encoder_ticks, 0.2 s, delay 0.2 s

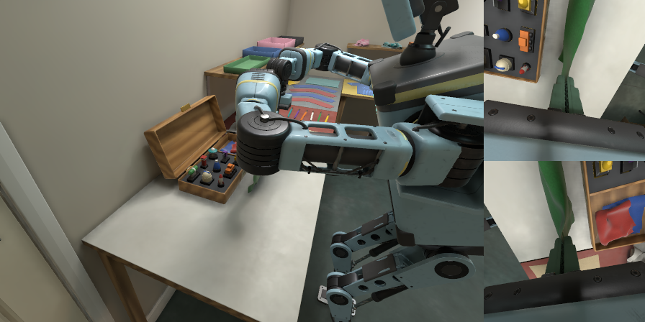R joints 124 33 -95 106 98 -87 -17, 472 -120 985, -1 1 -100, 100 -2 -1, 2. L joints 115 24 -84 101 91 -96 -13, 475 71 987, 0 0 -100, -100 0 0, 2. Torso joints 424. Base. Camera 267 738 1374, 30 -78 -55, -93 -38 3
3457,2419,965,3249,3160,1056,1858,2,3355,2322,1095,3192,3085,952,1895,2,424,0,0,2048

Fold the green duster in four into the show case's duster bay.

3448,2447,964,3360,3147,1066,1941,0,3335,2346,1096,3305,3082,957,1982,0,425,0,0,2048
